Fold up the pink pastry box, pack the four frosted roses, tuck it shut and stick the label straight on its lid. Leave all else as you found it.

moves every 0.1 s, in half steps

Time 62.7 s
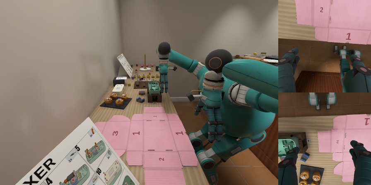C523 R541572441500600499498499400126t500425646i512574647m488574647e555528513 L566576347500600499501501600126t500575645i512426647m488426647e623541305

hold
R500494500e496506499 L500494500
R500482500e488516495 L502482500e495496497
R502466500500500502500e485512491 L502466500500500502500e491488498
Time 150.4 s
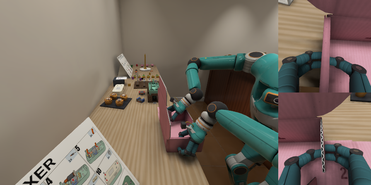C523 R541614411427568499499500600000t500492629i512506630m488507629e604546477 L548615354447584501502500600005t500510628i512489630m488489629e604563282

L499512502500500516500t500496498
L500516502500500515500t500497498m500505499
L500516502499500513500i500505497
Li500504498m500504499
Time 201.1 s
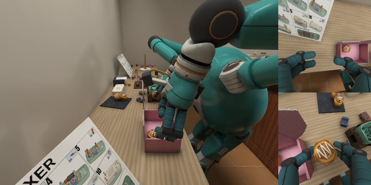C523 R531580427454586522532492594045t500468646i512530647m488529647e532508480 L518551314473595518510485598040t500529629i512472630m488472630e609501300

R507516383500462498500
R494520386498470499500
R482524391498480500500
R472526400498490500500
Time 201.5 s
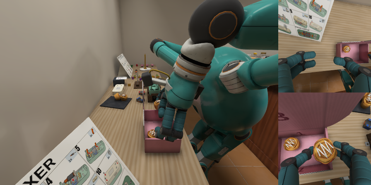C523 R531584402451586512510492599045t500468646i512530647m488529647e535513462 L518551314473595518510485598040t500529629i512472630m488472630e609501300

R469526411
R478516446
R491506482
hold
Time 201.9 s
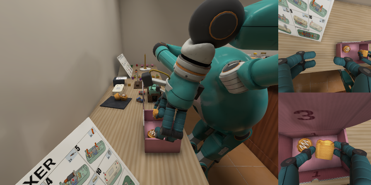C523 R527588389451586511508493599044t500468646i512530647m488529647e538518453 L518551314473595518510485598040t500529629i512472630m488472630e609501300

hold
hold
hold
hold
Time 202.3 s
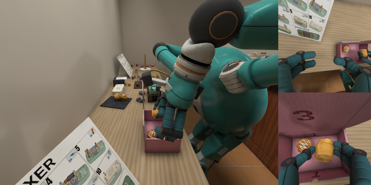C523 R527588389451586510508493599044t500468646i512530647m488529647e538517453 L518551314473595518510484598040t500529629i512472630m488472630e609501300

hold
R496534501
R494566500
R488574501
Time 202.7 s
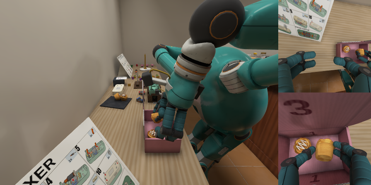C523 R526595389451586510509493599044t500468646i512530647m488529647e537522452 L518551314473595518510485598040t500529629i512472630m488472630e609501300

R482562503
R475554506
R473544507
R480526503
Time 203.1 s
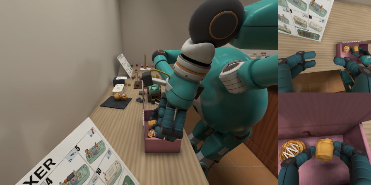C523 R521607390451586510509493599044t500468646i512530647m488529647e536529452 L518551314473595518510485598040t500529629i512472630m488472630e609501300

hold
hold
hold
R500502500
R500506500
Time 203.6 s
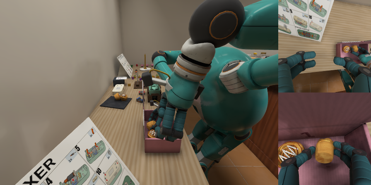C523 R520608390451586510509493599044t500468646i512530647m488529647e536530453 L518551314473595518510485598040t500529629i512472630m488472630e609501300

R500510500
R500510500
R500512500
R502512500
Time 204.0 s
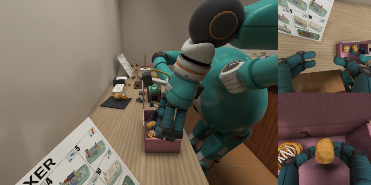C523 R520610390450586510509493599044t500468646i512530647m488529647e536531452 L518551314473595518510485598040t500529629i512472630m488472630e609501300

R502510501
hold
hold
hold
Rt500492500i500509500m500510500
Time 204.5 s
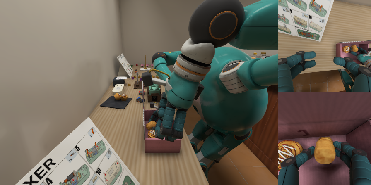C523 R520611390451586510508493599044t500468646i512530647m488529647e536532452 L518551314473595518510485598040t500529629i512472630m488472630e609501300

Rt500489499i500512499m500513499
Rt500489499i500512499
Rt500492500i500506500m500504500
Rt500495500i500500501
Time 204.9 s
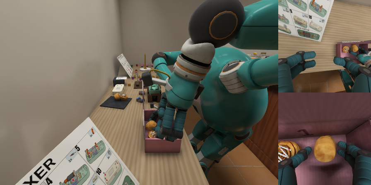C523 R520611390451586510508493599067t500457645i512542646m488541646e536532452 L518551314473595518510484598040t500529629i512472630m488472630e609501300

Ri500498500m500498500
Rt500499500i500497500
Rt500501500m500499500
Rt500502500
Rt500503500
hold
Rt500502500
R500498498t500502501
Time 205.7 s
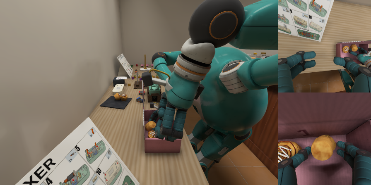C523 R520611390451586510508493599064t500458645i512539647m488539647e536532452 L518551314473595518510485598040t500529629i512472630m488472630e609501300

R502494500
R502494500
hold
hold
Rt500500499
